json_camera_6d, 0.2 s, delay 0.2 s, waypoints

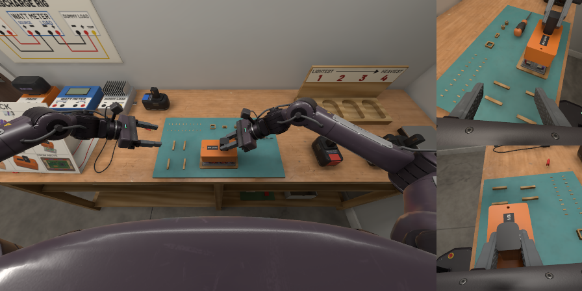R 23 -7 610, -79 33 52, -1 -85 53, 28. L -233 -38 597, 74 9 67, 35 80 -49, 73. Base. Head 0 58. Camera 1529, 0 -53 -85
{"right": {"position": [0.023, -0.007, 0.610], "rotation": [-0.618, -0.416, -0.667, -0.006, -0.846, 0.533], "gripper": 0.028}, "left": {"position": [-0.233, -0.038, 0.597], "rotation": [0.577, -0.596, -0.558, 0.347, 0.798, -0.494], "gripper": 0.073}, "base": [0.000, 0.000, 0.000], "head": [-0.003, 1.012]}

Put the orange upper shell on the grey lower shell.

{"right": {"position": [0.023, 0.005, 0.629], "rotation": [-0.610, -0.412, -0.676, -0.003, -0.852, 0.523], "gripper": 0.022}, "left": {"position": [-0.233, -0.038, 0.597], "rotation": [0.577, -0.596, -0.558, 0.347, 0.798, -0.494], "gripper": 0.073}, "base": [0.000, 0.000, 0.000], "head": [-0.006, 1.011]}
